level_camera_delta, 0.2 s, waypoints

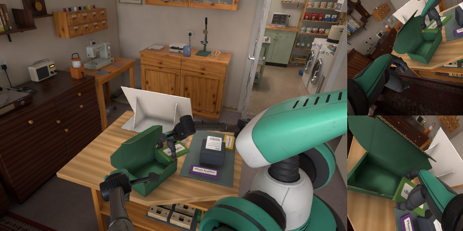R -5 657 811, 1 100 0, -62 1 79, 78, tips 15 2 124, 24 96 126, 6 96 125, -11 43 56, -22 42 51. L -141 620 551, 3 98 18, 30 17 -94, 30, tips 14 -24 124, 24 -69 125, 6 -69 125, -10 -40 66, -21 -39 60. Base. Camera 791, 2 49 87, 100 -3 0

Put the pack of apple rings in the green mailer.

R460505467499486501485t501527498i499484501m500489499r500500500l500500500 L500500500500500500501t500500500m500500499r500500499l500500500
